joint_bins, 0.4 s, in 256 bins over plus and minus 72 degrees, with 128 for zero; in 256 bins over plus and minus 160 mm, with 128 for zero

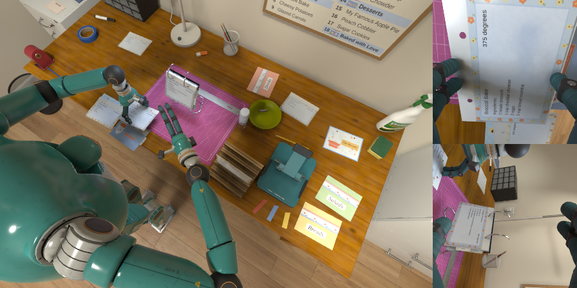R joints 24 80 -34 131 -22 10 98, 396 -126 283, 45 88 -15, 17 8 98, 120, tips 0 -69 145, 12 68 147, -12 68 146. L joints 48 36 -40 100 62 -102 61, 411 135 62, -11 -10 -99, -99 -10 12, 99, tips 0 60 145, 12 -56 146, -12 -56 146. Torso joints 484. Base. Camera 218 -458 948, 28 20 -94, 55 -83 -1

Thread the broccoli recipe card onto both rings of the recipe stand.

128 128 128 128 128 128 128 243 128 128 128 128 128 128 128 128 128 105 157 146 141 143 139 109 170 128 128 128 128 128 128 128 128 128 128 128 128 128
